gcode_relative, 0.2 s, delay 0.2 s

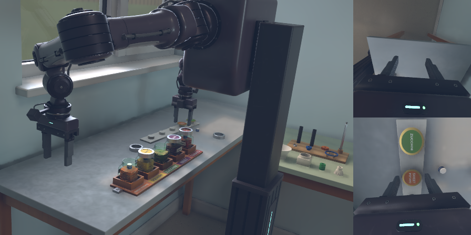R 424 -501 854, 0 0 -100, -100 0 0, 62. L 353 367 967, 0 0 -100, 100 0 0, 68. Base. Camera -394 1101 1421, 45 -84 -29, -87 -49 9

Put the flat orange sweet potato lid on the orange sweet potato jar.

T1 G91 G1 X0.0 Y0.0 Z0.0 A0.0 B0.0 C0.0 S44.0
